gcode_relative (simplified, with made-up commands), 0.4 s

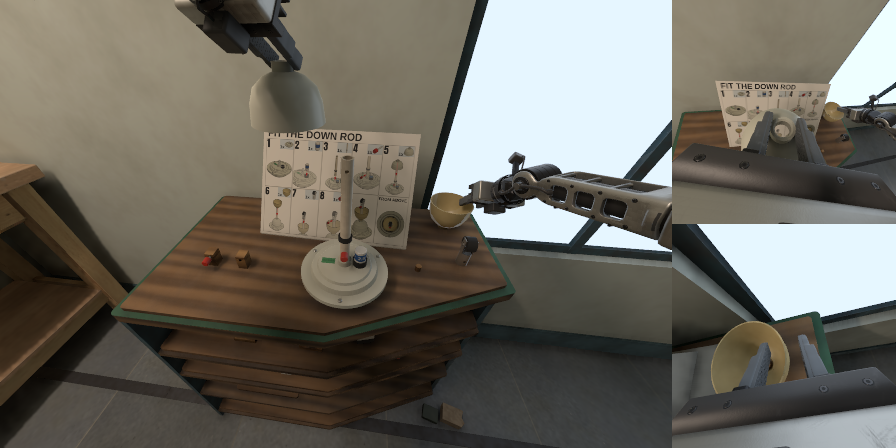R 710 -352 99, 71 7 -70, -2 -99 -12, 40. L 541 105 444, 76 -31 -57, -38 -93 -1, 32. Base. Head 3 38. Camera 126 5 464, 79 4 -62, 5 -100 0

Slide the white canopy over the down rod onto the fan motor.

T2 G91 G1 X-40.8 Y-77.6 Z3.9 A0.1 B0.1 C-4.6 S0.0
